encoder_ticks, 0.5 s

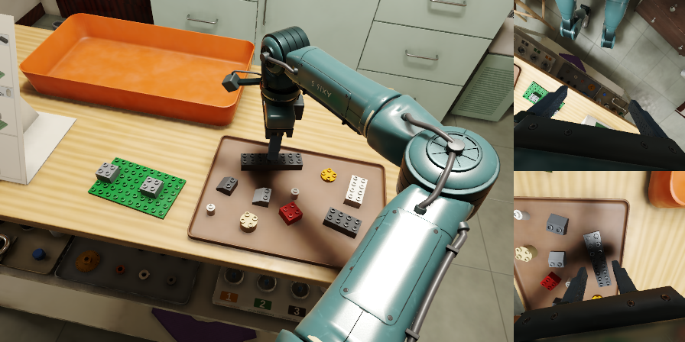R joints 108 52 -113 78 -77 84 -59, 531 -361 68, 0 0 -100, 99 -14 0, 45. L joints 121 39 -88 117 121 -98 81, 332 119 217, 0 0 -100, 0 100 0, 110. Torso joints 269. Base. Camera 57 -202 589, 61 -17 -78, -19 -98 7
3281,2637,761,2934,1171,3008,1376,45,3422,2492,1049,3380,3429,936,2967,110,269,0,0,2048

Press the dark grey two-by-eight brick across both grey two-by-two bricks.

3270,2640,759,2933,1166,2996,1364,45,3423,2492,1049,3380,3429,936,2967,110,269,0,0,2048
